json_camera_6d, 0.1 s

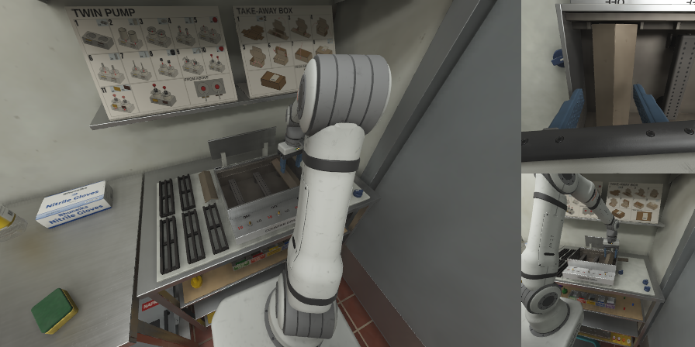R 124 -28 755, 0 73 68, -88 32 -34, 65. Base. Camera 1542, 0 -73 -68
{"arm": {"position": [0.124, -0.028, 0.755], "rotation": [0.468, 0.604, -0.645, -0.884, 0.322, -0.340], "gripper": 0.065}, "base": [0.000, 0.000, 0.000]}

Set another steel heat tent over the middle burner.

{"arm": {"position": [0.139, -0.060, 0.765], "rotation": [0.648, 0.527, -0.550, -0.762, 0.450, -0.467], "gripper": 0.070}, "base": [0.000, 0.000, 0.000]}
